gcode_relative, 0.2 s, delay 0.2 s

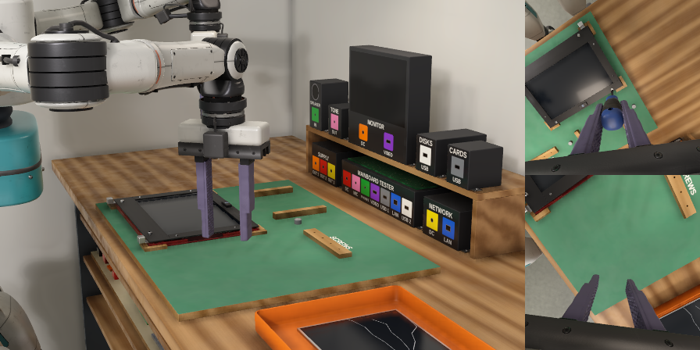R 394 -332 98, 0 0 -100, 82 -57 0, 50. L 478 133 196, 0 0 -100, 30 95 0, 31. Base. Camera 112 -1463 489, 28 93 -25, 96 -29 -2

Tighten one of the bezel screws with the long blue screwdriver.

T2 G91 G1 X-0.2 Y0.8 Z-0.2 A0.0 B0.2 C24.7 S0.4
